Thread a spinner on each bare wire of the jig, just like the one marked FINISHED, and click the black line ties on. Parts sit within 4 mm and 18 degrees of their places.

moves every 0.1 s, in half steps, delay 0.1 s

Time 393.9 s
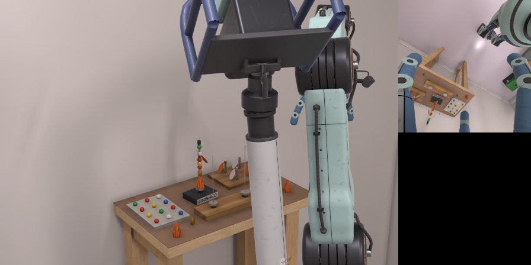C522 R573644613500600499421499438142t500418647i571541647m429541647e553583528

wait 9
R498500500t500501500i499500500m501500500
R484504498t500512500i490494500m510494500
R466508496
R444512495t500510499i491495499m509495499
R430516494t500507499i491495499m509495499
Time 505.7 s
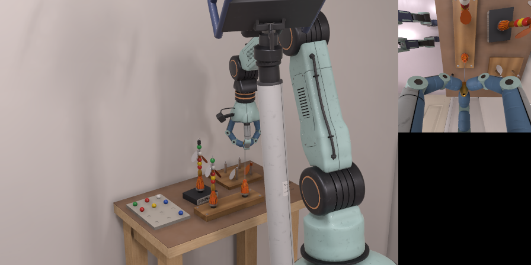C522 R528693697501600499492501600009t500487632i511506632m489506632e557589626

R500534500
R500552500
R500560500
R500556500
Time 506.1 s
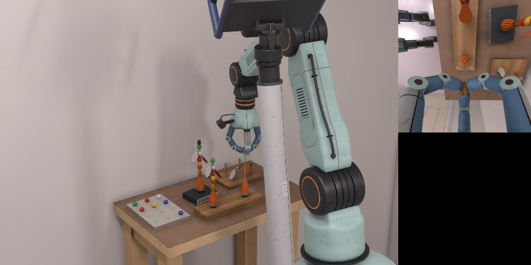C522 R528702697501600499492501600009t500487632i511506632m489506632e555591631

R500550500
R500536500
R500522498
R500510498
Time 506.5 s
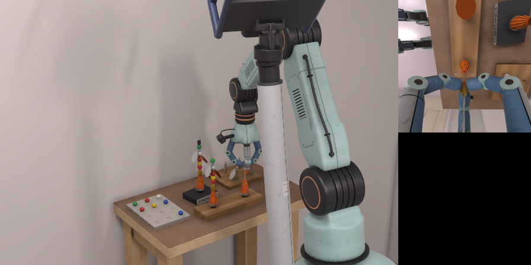C522 R528711697501600499492502600009t500487632i511506632m489506632e554594635

hold
R500500500
hold
Rt500503498i497498498m503498498
Rt500501499i499499499m501499499
Rt500499500i501500500m499500500
Rt500497500i503501500m497502500
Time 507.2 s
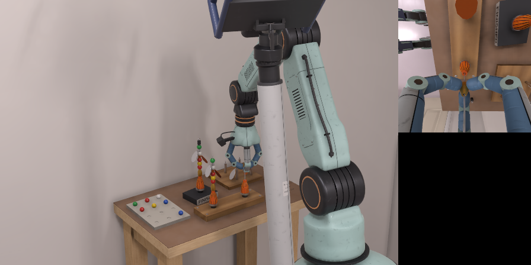C522 R528712697501600499492501600010t500486632i511506632m488506632e554594635

Rt500495500i504502500m496502500
hold
Ri503502500m498502500
hold
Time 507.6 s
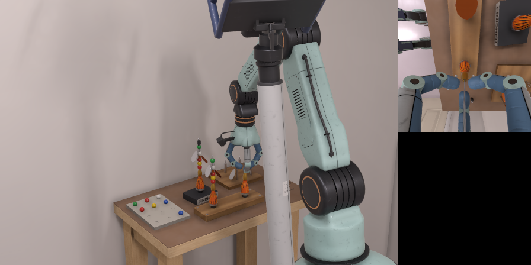C522 R528712697501600499492501600019t500481632i515508632m485508632e554594635

R500496500m499501500
R500480500i501501500
R500462500
R500438500
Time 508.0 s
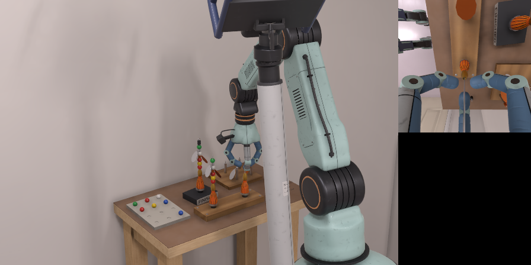C522 R528708697501600499492501600022t500481632i516509632m484509632e555592633

R500422500
R492412499
R478412496
R447436488
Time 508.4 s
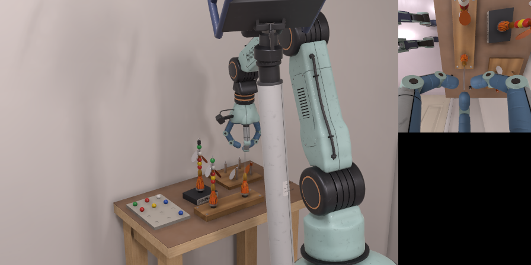C522 R526689697501600499492501600022t500481632i517509632m484509632e557589625

R420466483
R404492481
R402510480500498500500
R404522481500494500500
